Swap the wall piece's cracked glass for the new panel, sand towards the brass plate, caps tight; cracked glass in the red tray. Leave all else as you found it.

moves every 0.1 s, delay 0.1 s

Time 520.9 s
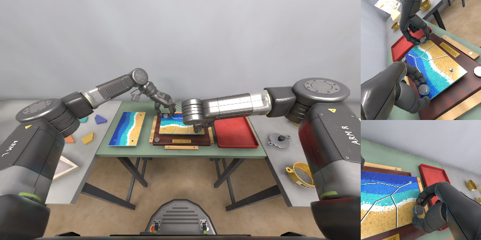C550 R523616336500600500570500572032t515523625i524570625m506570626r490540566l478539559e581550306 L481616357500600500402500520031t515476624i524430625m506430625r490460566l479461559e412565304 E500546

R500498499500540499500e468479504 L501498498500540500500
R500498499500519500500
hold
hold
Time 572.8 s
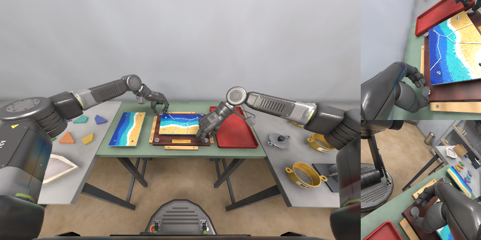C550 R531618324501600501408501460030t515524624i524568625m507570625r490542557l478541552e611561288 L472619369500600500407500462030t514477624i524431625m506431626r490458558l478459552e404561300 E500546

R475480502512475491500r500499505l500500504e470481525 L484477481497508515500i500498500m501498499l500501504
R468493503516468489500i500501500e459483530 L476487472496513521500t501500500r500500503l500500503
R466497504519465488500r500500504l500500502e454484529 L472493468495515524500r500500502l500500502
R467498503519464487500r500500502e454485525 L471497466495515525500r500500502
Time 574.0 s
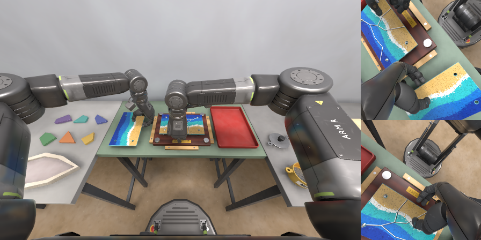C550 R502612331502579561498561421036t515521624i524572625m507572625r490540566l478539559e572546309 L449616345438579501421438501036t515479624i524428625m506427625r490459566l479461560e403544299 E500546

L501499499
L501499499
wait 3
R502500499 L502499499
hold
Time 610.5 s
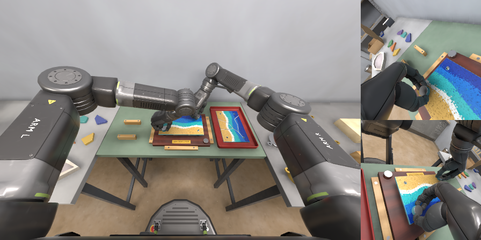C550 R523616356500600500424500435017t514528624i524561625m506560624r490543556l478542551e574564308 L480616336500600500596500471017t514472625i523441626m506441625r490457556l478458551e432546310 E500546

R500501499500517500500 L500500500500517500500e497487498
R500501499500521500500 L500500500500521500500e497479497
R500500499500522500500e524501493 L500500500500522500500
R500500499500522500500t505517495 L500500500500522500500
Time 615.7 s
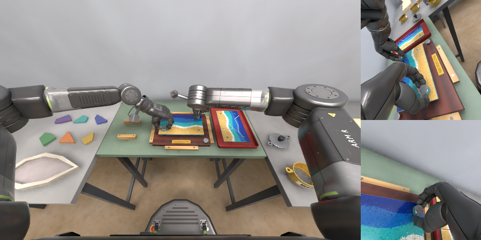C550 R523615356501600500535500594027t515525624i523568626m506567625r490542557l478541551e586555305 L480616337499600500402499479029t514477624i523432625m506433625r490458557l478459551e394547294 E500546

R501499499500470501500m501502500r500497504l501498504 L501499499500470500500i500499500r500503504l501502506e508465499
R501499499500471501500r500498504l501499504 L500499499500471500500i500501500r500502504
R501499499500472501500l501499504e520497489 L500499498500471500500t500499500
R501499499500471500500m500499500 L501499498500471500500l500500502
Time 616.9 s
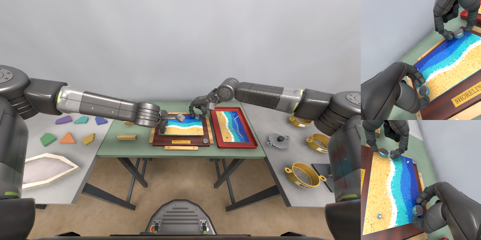C549 R523616357500600499416501554031t515524624i523570626m507570625r490540566l479539560e603554296 L480616337500600500501500400032t515476624i523430625m506430625r490460566l479461559e405540300 E500546

R499500499500454500500 L500499499500455500500
R500499499500450500500 L500498499499450500500
R499499498500446500500 L500500499499446501500e542511515
R499499498501443501500 L500500498499444501500e544504512
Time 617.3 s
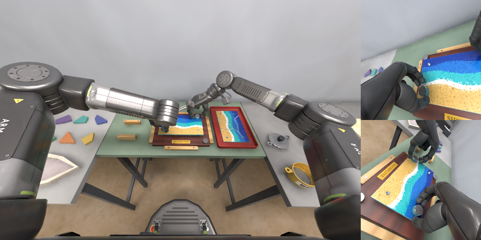C550 R523616356500600499400500494031t515524624i523570626m507570625r490540566l479539560e595565299 L480616337501600500559500420032t515476624i523430625m506430625r490460566l479461559e418542306 E500546

R499498499501444500500 L500500498499445501500e541502509
R499498499500460500500 L500498498500460500500
R499498499500481499500 L499499498500481500500
hold
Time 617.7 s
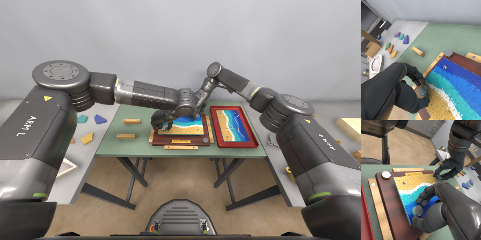C550 R523615356499600499423499436031t515524624i523570626m507570625r490540566l479539560e576564307 L480615336500600501595500469032t515476624i523430625m506430625r490460566l479461559e433543309 E500546

L500499498
hold
R500499499
Rt500502500i500497500m500499500e498496500 Lt500499500i500501500m500502500
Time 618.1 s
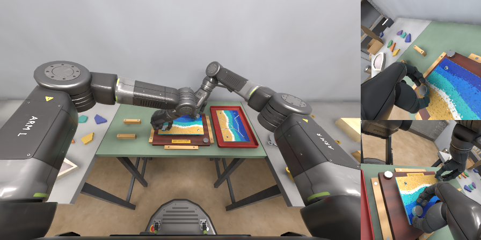C550 R523615356500600500424500435031t515524624i523570626m507570625r490540566l479539560e574564307 L480615336500600500596500471032t515476624i523430625m506430625r490460566l479461559e433543310 E500546

Rt500505500i500494500m500496500 Lt500496500i500505500m500505500
hold
Rt500505500i500494500m500496500 Lt500496500i500505500m500505500
Rt500499500i500494500m500496500 Lt500496500i500505500m500505500
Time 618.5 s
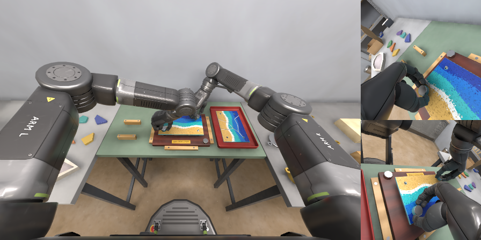C550 R523616356500600500424500435023t515527624i523564626m507566625r490540566l479539560e574564308 L480616336500600500596500471024t515473624i523434625m506434625r490460566l479461559e433544310 E500546

R500499499500501500500t500499500i500494500m500496501 L500499499500501500500t500496500i500505500m500505500
R500499499500503500500i500499500m500496501 L500499499500503500500t500501500i500505500m500500499
R500499499500509500500i500500499m500495500 L500499499500509500500t500497499i500501499m500502498
R500499499500517500500m500494499 L500499499500517500500t501490497i499504498m500505497r500500498l500500499
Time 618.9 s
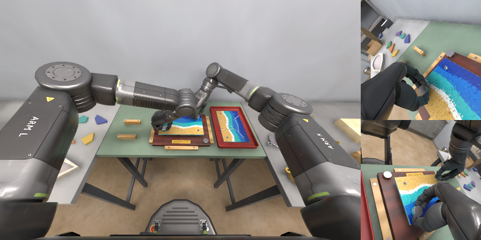C550 R523616356500600500422500437021t515526625i524562626m507562626r490540566l479539560e575564307 L480616336500600500595500468021t515472625i524438626m506436626r490460566l479461559e433543310 E500546

R501500499500531499500t501507498i499493498m500497498 L500499499500531500500t501484496i499506498m500508498r500500497l501500497
R501499499500545499500t501514497i499490498m499495497r500500497l500501498e547502482 L500499499500544500500i499507498e474486493
R501499499501553500500t502519495i498488497m499493496l501500497 L500498499500553500500r500500497
R501498499501555501500m499492496 L499498499500555500500t500485495m499507497r500500497l501499497
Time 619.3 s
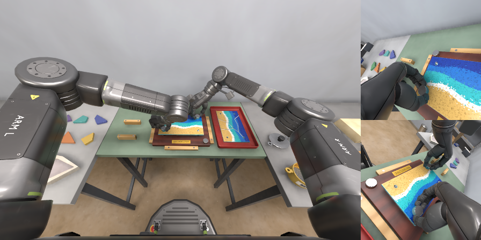C550 R523616356501600500402501478018t514528624i524560626m506561625r490540565l479539559e586565303 L480616336500600500571500429017t516470624i524439625m507437625r490460563l479461557e427541308 E500546

R500498499501552501500m500491496r500500497l501501497e537488481 L499498499500551500500t500484495i499507498m499508497e459491485
R500498499500547501500t504516495l501500497 L499499499501546500500r500500497
R500498499500544501500i498489496r500500497 L499498500501543499500r500500497l500500498e463494482
R500498499500542500500r500500497l500500498 L499498500500541499500l500500498
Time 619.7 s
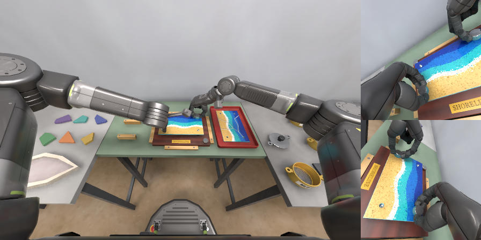C550 R523616356501600500410501544017t514529624i524560626m507562625r490540561l479540555e601561296 L480616336499600500511500401017t517470624i524439625m506437625r491460560l480460554e412536303 E500546

R500498498501541500500e503493498 L499498500500540500500
R500498498501541500500r500501497l500501498 L499499500500540500500t499484495r499499498l500499499
R500498498501541500500 L499498500500540499500e481492485
R500498498500541500500 L499499500500541499500e491481488
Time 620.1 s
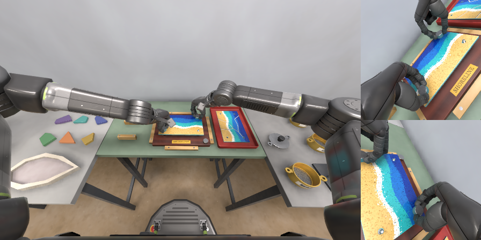C550 R523616356500600500446500584017t514529624i524560626m507562625r491541558l479540553e603558295 L480616336499600500457499410017t517470624i524439625m506438625r490460558l479460552e401536296 E500546

R500498498500538500500t504515496m499490496r499501499l500501499 L500499500500538499500t498484495r500499499l500499499
R500498498501533500500 L500498500500531499500
R500498498501527499500 L500498501500525499500e502493499
R500498498500525499500r500501499l500501499 L500498502500523500500r500498499e492514500
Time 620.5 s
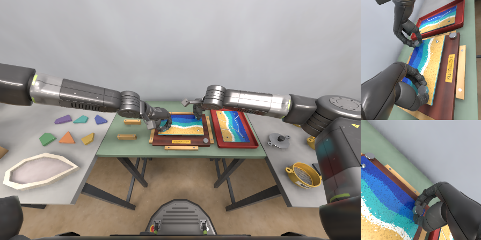C550 R523616356499600500492500600017t514529624i524560626m506562625r490542557l479541552e598559298 L480616335500600500420499440017t516470624i524439625m506437625r490459556l478458551e400528293 E500546

R500498498500524499500 L500498502500523500500e485534501
R499498498500527499500 L500498501500526500500e483547502
R499498498500532499500 L501498501500532499500e487556502
R499498498500537500500 L500498501500537499500e498554506
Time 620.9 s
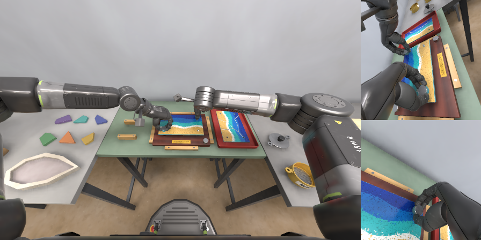C550 R523616356500600500526500596017t515530624i524561626m506562625r490542556l478542551e592560302 L480616336499600500404499470017t517470624i524439625m506438625r490457556l478458551e395538293 E500546

R500498498500544500500 L500498501499544499500
R500499498500550500500e454499515 L501498501499550500500
R499498498500540499500e463494511 L501498501499540499500t497485495
R499498498500521499500 L501498500500521499500
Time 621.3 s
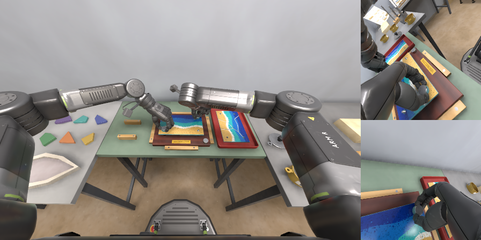C550 R523616356499600500576500565017t515529624i524561626m506561625r490542556l478542551e578561307 L480616336499600500404499529017t517470624i524438625m506438625r490457556l478458551e398554297 E500546

L502497500
hold
hold
R499498498499498500500t502510498i498492498m500494498 L501498500499498500500t497490497i499505498m500505498
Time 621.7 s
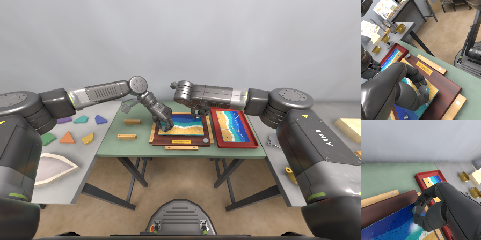C550 R523616356500600500582500557017t515529624i524561626m506561625r490542556l478542551e573560308 L480616336500600501408500539017t517469624i524438625m506438625r490457556l478458551e401556299 E500546

R499498498500496500500t500502500i500498500m500499500 L501498500499495500500t499498500i500501500m500501500
R499498498500489500500t500499500i500501500m500501500 L501498500499489500500t500501500i500499500m500499500
R499499498500481500500t500499500i500501500m500501500 L501498500500480500500t500501500i500498500m500499500
R500499499500467500500t500498499i500501499m500501499e527491493 L501499500500466500500t500501500i500498500m500498500
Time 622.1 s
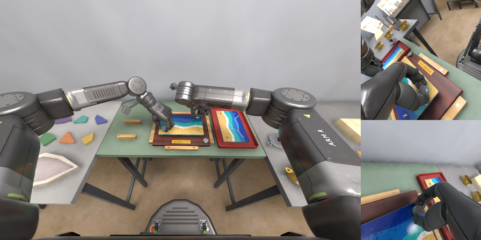C550 R523616356500600500576500564020t515528624i525563627m506563626r490542556l478542551e575560308 L480616336500600500405500531020t517471624i525437626m506436626r490457556l478458551e400556298 E500546

R500499499500456500500t500497499i500502499m500502499 L501499500500455500500t500502500i500498500m500497500e480476485
R500498499500455500500t500494500i499508499m500507499r500499502l500499501 L501499499500455500500t499505500i499494500m500494500r500501502l500501501
R500498498500461500500t500495501m500507500r500497503l501497503 L501498498500461499500t499505500r500503503l501503503e494466492
R501499499500466501500t500498501i499505500r500498506l500499504 L501499498500467499500t499503500r500502506l500502505
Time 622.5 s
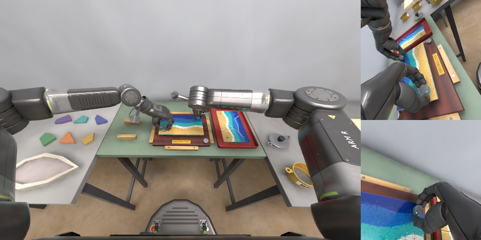C550 R523616356501600500532500595029t515524624i524568626m506568625r490542557l478541551e587556304 L480616337499600500403499476028t516475624i524432626m506432626r490458557l478459551e394548294 E500546

R501499500500467501500m500501500l500499503e518500491 L500499498500467500500i500499500m501499500r500501504e499486497
R501500499500467501500i500499500m500499500l500499506 L501499498499467500500t499500500r500500503l500500502e497509498
R501499499500467501500t500501500r500500502 L500499499500466500500r500500502l501500502
R501498499500466501500r500500502 L500498500501465500500r500500502
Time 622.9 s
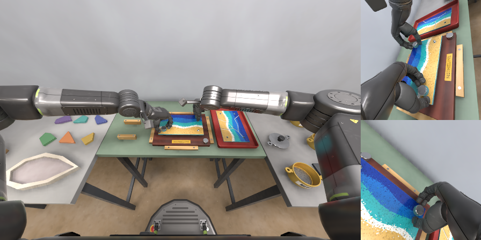C550 R523616356501600500487500599032t515523625i524570626m506570625r490540562l478539557e596556300 L480616336500600499423499437032t516477624i524430625m506430626r490459562l478461556e392543292 E500546

R501498499500464500500r500500502e514492491 L501498500501463500500r500500502
R501499499500461500500r500500502 L501498500500460500500r500500502l500500502
R501498500500461501500r500500502 L501499500500460500500r500500502
R500499500500461501500 L500500500500460500500r500500502l500500502
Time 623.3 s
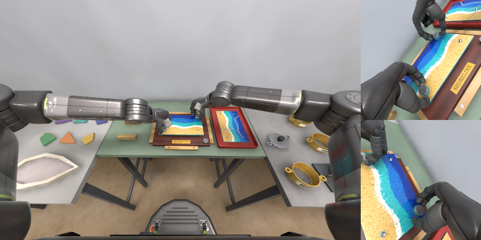C549 R523616356501600499441501581031t515524625i524570626m506570625r490540565l478539559e602554296 L480616336500600500463500407032t515477624i524430625m507430626r490459564l479461558e395547295 E500546

R500498500501462501500 L500499500501461500500
R500498500501461501500e494522504 L500499499500461500500e533503518
R500499499500457500500e485535507 L500499499500458501500
R500499499500453500500 L500499499499454501500
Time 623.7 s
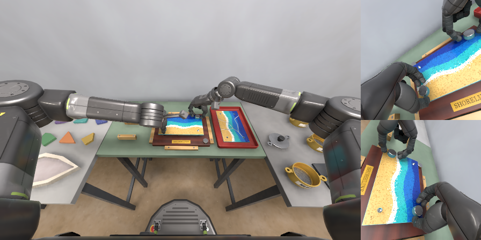C550 R523616357500600500409500541031t515524625i524570626m506570625r490540566l478539559e602558296 L480616336501600500515500401032t515477624i524430625m507430626r490459566l479461560e405549301 E500546

R500499498500449500500 L500499499499449501500e545504518
R499499499500446500500 L500501498499446501500e550488516
R498499499500444500500 L500499498500444501500e552474512
R499498499500445500500 L500498499500446501500e544482508
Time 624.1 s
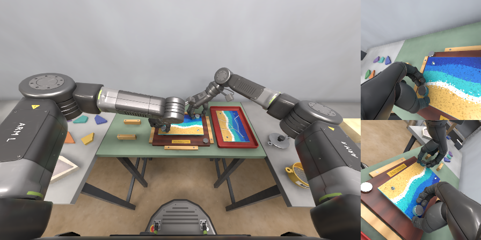C550 R523616356500600500404500473031t515524625i524570626m506570625r490540566l478539559e590566301 L480616336500600500575500433032t515477624i524430625m507430626r490459566l479461560e421549308 E500546

R499497498500462500500 L500497499500462500500
R499498498500482499500 L499499498499482500500
hold
hold
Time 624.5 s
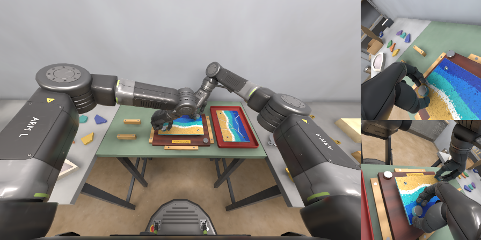C550 R523615356500600499424499435031t515524625i524570626m506570625r490540566l478539559e574564307 L480615336500600500596500471032t515477624i524430625m507430626r490459566l479461560e433545309 E500546

hold
hold
hold
R500500500
hold
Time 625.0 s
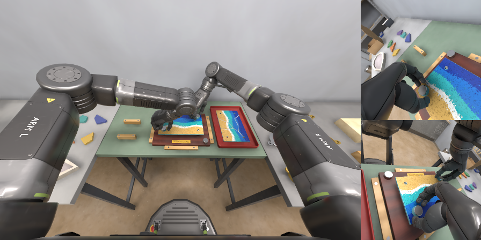C550 R523615356500600500424500435031t515524625i524570626m506570625r490540566l478539559e573564308 L480615336500600500596500471032t515477624i524430625m507430626r490459566l479461560e433545310 E500546

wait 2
Rt500503500i500497500m500498500 Lt500497500i500503500m500503500
Rt500505500i500495500m500495500 Lt500495500i500505500m500506500
Rt500505500i500495500m500495500 Lt500495500i500505500
R499499499501501500500t500505500i500494500m500495500 L499499499500501500500t500495500i500506500m500506500
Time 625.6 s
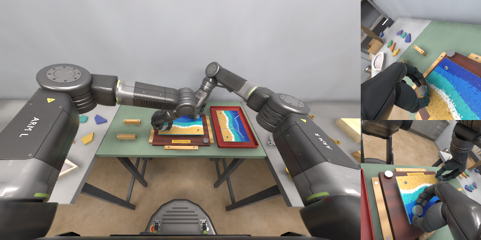C550 R523616356500600500424500435027t515526625i524568626m506568625r490540566l478539559e573564308 L480615336500600500596500471027t515474624i524432626m507433626r490459566l479461560e433545310 E500546

R499499499501502500500t500500499i500494500m500495500 L499499499500502500500t500495500i500506500m500506500
R500499498500504500500i500494500m500495500 L500499499500504500500t499500500i500506500m500501499
R500499498500510500500i500500499m500495500 L500499499500510500500t500498499i499501499m500503498
R500499499500519500500t500502500i500497499m500499499e521500494 L500500499500519500500t500491497i499504498m499505497r500500499l500500499e492492498
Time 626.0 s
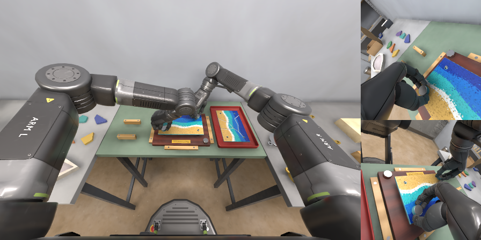C550 R523616356500600500423500437020t515527624i524562626m506562626r490540566l478539559e574564307 L480615336500600500595500468020t515472625i524438626m507437627r490459566l479461560e432544310 E500546

R501499500500534500500t501509498i499495498m500498498r500500499l501500499 L500499499500534500500t501485496i498506498m499509497r500500497l500500497
R501499499500547500500t501515497i499491498m499495497r500500497l501500497 L500498499501546499500t501481495i499508498m499509497l501500497
R501499498501554501500t502518495i498490497m499492497e552500477 L500499499501553499500t501482495r500500497e464486489
R500498498501554501500t503516496r500500497 L499498499500554500500r500500497l501499498
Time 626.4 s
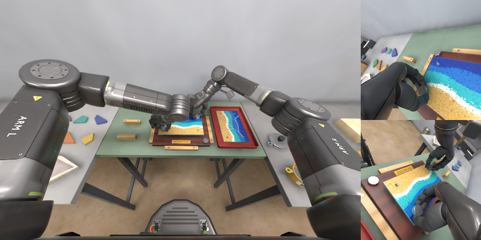C550 R523616356501600500404501473018t514529624i524562625m506562625r490540565l479539558e587566303 L480616336500600500574500433017t516470624i523439625m506438625r490459563l479461557e426541308 E500546

R500498499500550501500i498490497m500492497r500500497l501501497 L499498499500550500500t500483495l501500498
R499498499500545501500e516494492 L499499499500545500500r500500497l500500498e463495484
R499498499500543501500r500500497e515482492 L499499499501542500500r500500497l500500498
R499498498501542501500r500500497l500500498e510485495 L499498500501541500500
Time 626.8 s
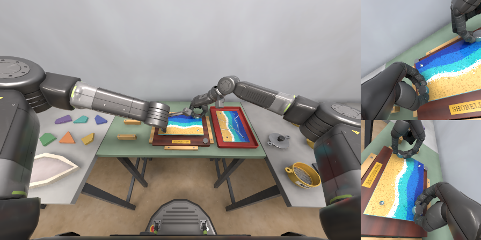C550 R523616357501600499408501539016t514530624i525561626m506561625r490540561l479540555e601563296 L480616336500600499515500401017t516470624i524439625m505438625r491460560l479461555e411538303 E500546

R499498498501541500500 L499499500500540499500r499499497l500499498
R499499498500541500500t505516496r500501498l500500498 L499498500500540499500e475496483
R499499498500541500500 L499499500500540499500
R499499498500541500500 L499499499500540500500t498483495r500499499l500499499e495479490
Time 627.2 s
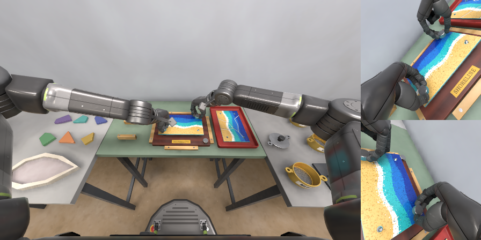C550 R523616356500600500443500582016t513530624i525561626m506561625r491540558l479540553e603558295 L480616336499600500460500408017t516470624i524439625m506438625r490459557l479460552e400536296 E500546

R499498499501537499500t505516495r499501499l500501499 L499499500499536499500
R498498499501531499500 L500498500500530499500
R498498499500526499500 L500498501500525499500i498508497r500499499l500499499e501499500
R498498499500524500500t505516495r500501499l500501499 L500498501500523500500e490520500
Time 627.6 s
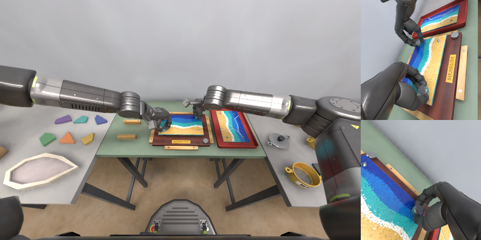C550 R523616357500600500489500599016t514530624i525561626m506561625r490541557l479540551e598560298 L480616336500600500422500438017t515470624i524439625m505438626r490458556l478459551e399528293 E500546

R498498499500525500500 L500499501500524500500e483538500
R498498499500529499500 L500499501500529500500e484551501
R498498499500535499500 L500498501500535499500e492556504
R498499499500539500500 L499498501500539499500e503550508
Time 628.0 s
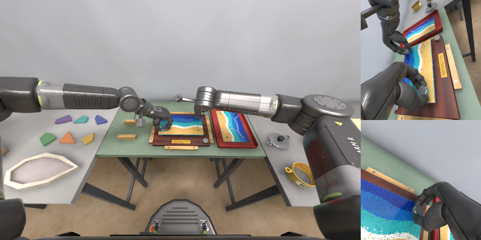C550 R523616357500600500524500597016t515530624i525561626m506561625r490542556l478541551e591561302 L480616336499600500405499468017t515471625i524439625m506438625r490457556l478458551e394540294 E500546

R498498500500545500500i497489496r500501500 L499498501500545499500
R499499499500548499500e456500513 L501499500499548500500
R499498499500535499500 L501498500499535499500
R499498499500516499500 L501498500499516499500
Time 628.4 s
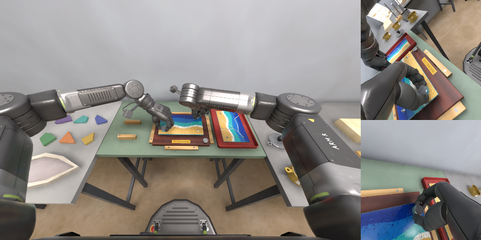C549 R523616357499600500573500568016t515530624i524561626m506561625r490542556l478541551e577563307 L480616336499600501403499526017t515470625i524439625m506438625r490457556l478458551e399555298 E500546

hold
hold
R499498499500498500500t503512497i498492498m500494498e499493501 L501498500500498500500t498487496i499506498m501506498
R499498499500495500500t501504499i499497499m500498499e501488501 L501498500500496500500t499496499i500502500m500502500
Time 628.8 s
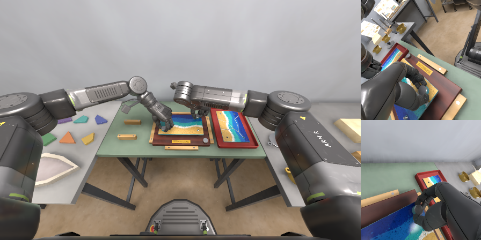C550 R523616357500600500582500557016t515530624i524561626m506561625r490543556l478541551e573562308 L480616336501600500408500539017t516470625i524439625m506438625r490457556l478458551e401557299 E500546

R499498499500489500500t500499500i500501500m500501500e506485500 L501498501499489500500t500501500i500499500m500499500
R499499500500481500500t500498500m500501500 L501499501499481501500t500501500i500499500
R499499500500467500500t500498500i500501500m500502500 L500499501500467501500t500502500i499498500m500498500
R500499500499456500500t500497500i500502500m500502500 L500499500500455500500t500502500i499498500m500498500e480475485
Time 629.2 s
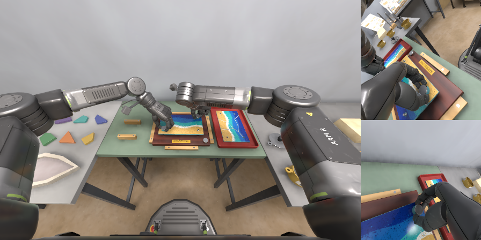C550 R523616357500600500574499568020t515528624i524564626m506562625r490543556l478541551e576557308 L480616337500600500404500526020t516472625i524437626m506437626r490457556l478458551e399556298 E500546

R501499498500455500500t500495500i500507500m500506500r500499501l500499501 L500498498500455499500t500505500i500495500m500494500r500501502l500501501
R501498498500462501500t500495500m500507499r500497503l500499503 L501498498500462499500i500494499m500494499r500503503
R501499499500467501500t500498500i500504499m501505499r500498506l500498506 L501499498500466500500r500502506l500501504
R501499500500468500500m501502500r500499504l501499505e514501493 L501499499500467500500t499500500i500498500r500501504l501503505e499486498
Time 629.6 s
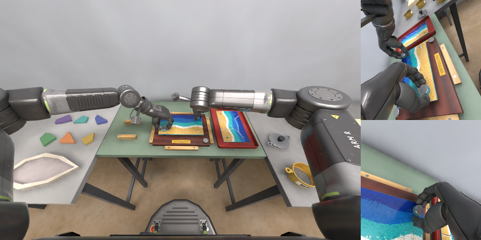C550 R523616357500600500526500597030t515524624i524569626m506568625r490541557l478541552e589556303 L480616337500600500404500471029t516476625i524432626m506432626r490459557l478459551e393546293 E500546

R501499499500467500500r500500503 L501499498500467500500r500500503l501502506e497505498
R501498499500466501500r500500502l500500502 L500499499500466500500r500499504l501501504
R501498499500465501500r500500502l500500502 L500498500500464500500l500499503
R500499499500464501500r500500502 L501498500500463499500l500500502
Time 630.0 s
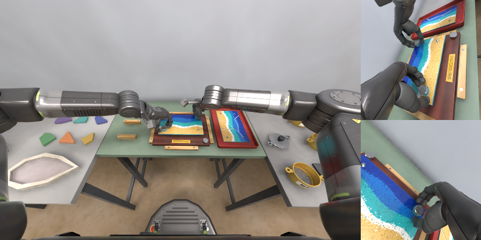C550 R523616357501600500482500598031t515524624i524570625m507570625r490540562l479540557e598555298 L480616336499600500426499432032t515476625i524430625m506430625r490460562l478461557e392545292 E500546

R501499499500462501500r500500502l500500502 L501499500501461500500r500500502
R501499500500461501500r500500502 L500499500501460500500
R501499500501460501500r500500502 L500499499500460500500r500501501
R500499500501461501500l501500501 L500499499500461500500e530503519
